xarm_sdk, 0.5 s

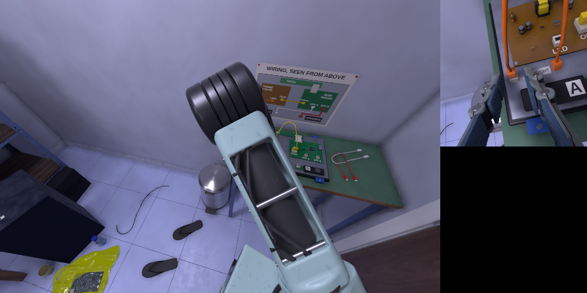R 507 341 58, 64 19 -74, 28 -96 0, 31. Base. Camera -14 174 739, 54 32 -78, 51 -86 0
arm.set_servo_cartesian([507.3, 341.1, 57.7, -179.8, -42.1, 15.9])
arm.set_gripper_position(191)
base.move(0.0, 0.0, 0.0)

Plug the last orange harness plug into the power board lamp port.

arm.set_servo_cartesian([487.5, 314.9, 80.2, -181.4, -37.0, 19.8])
base.move(0.2, -0.1, 0.0)
